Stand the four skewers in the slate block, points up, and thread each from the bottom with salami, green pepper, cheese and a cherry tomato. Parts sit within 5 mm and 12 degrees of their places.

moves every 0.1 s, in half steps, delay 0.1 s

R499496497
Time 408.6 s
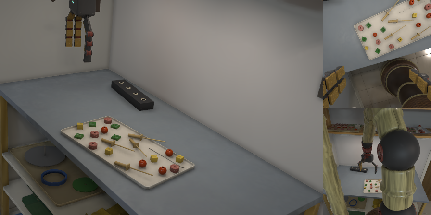C523 R456601570500600499543500410132e419457506

B500502500
B499509500
B497518500
B495526500
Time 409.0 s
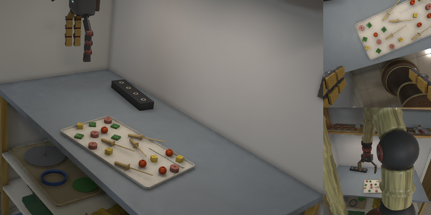C523 R454601572500600500543500409132e416457509

B495534500
B494541500
B493546500
B492550500
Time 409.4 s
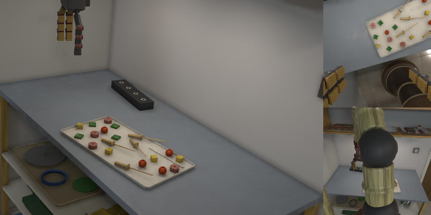C523 R444601587500600499543499410132e407457523

B492552500
B492553500
B492552500
B492550500
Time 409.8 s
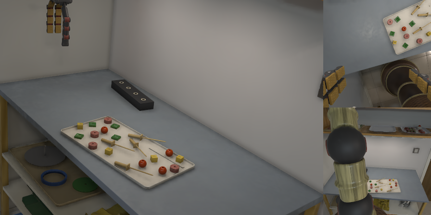C523 R431601605500600499543499409132e394457541

B492545500
B494540500
B495533500
B496525500
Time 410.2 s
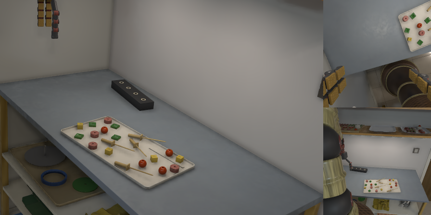C523 R421601620500600499543499409132e384457555

B497517500
hold
hold
hold
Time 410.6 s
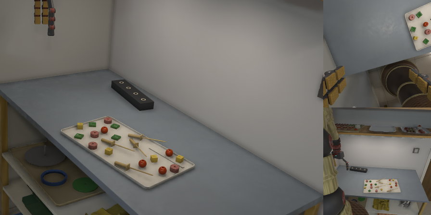C523 R419601623500600499543499409132e382457559

hold
hold
hold
R499496497
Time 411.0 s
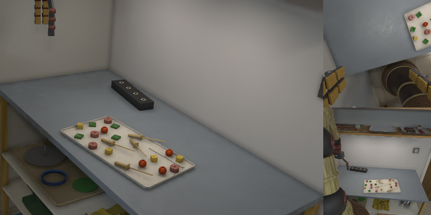C523 R419601623500600499543499409132e382457559

hold
Re502510501
Re499514497
R499496497e497516497
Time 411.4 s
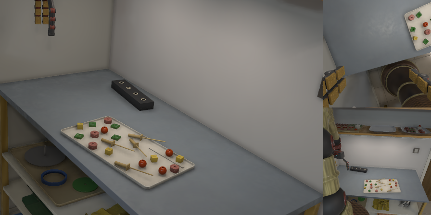C523 R419601623500600499542500409132e381458558

Re497516497
Re498518495
R499496497e496522494
Re495524491
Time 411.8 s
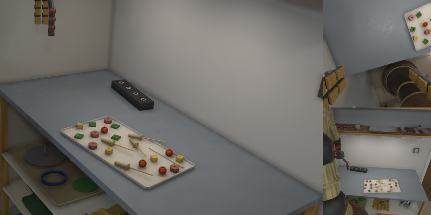C523 R419601623500600499543499409132e380461556

R499494497e493526491
Re495526491
Re495526491
Re495526491
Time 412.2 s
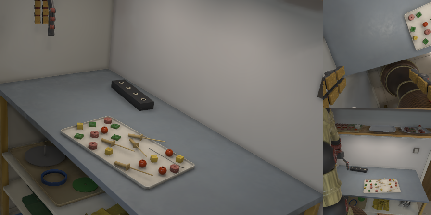C523 R419601623500600499543500409132e378466552

Re497528492
Re496528494
Re496526494
Re496524494
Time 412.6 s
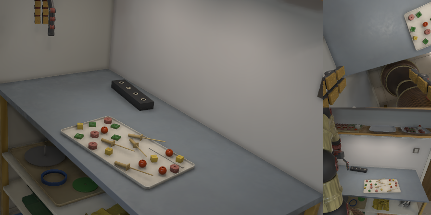C523 R419601623500600499542500409132e376470549

Re498524495
Re497526497
Re497526497
Re497526497
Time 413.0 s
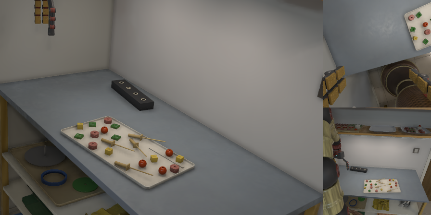C523 R419601623500600499542499409132e374475546

Re498526495
Re498528495
Re497528497
Re497526497
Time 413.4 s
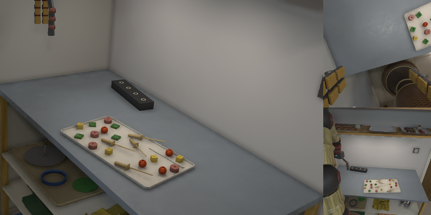C523 R419601623500600499542499409132e373480544

Re497526497
Re497526497
R499498497e499526497
Re499526497
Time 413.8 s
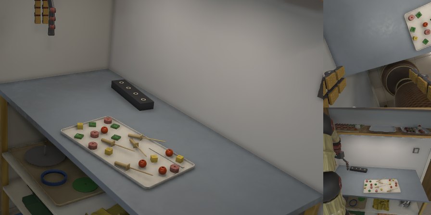C523 R419601623500600499542500409132e372485541

Re499526497
Re499526497
Re499526497
Re499526497
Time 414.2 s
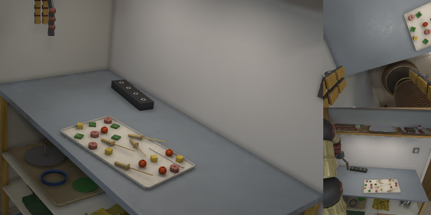C523 R419601623500600499542500409132e371490540

R499498497e498526499
Re500526500
Re500524500
Re501518503
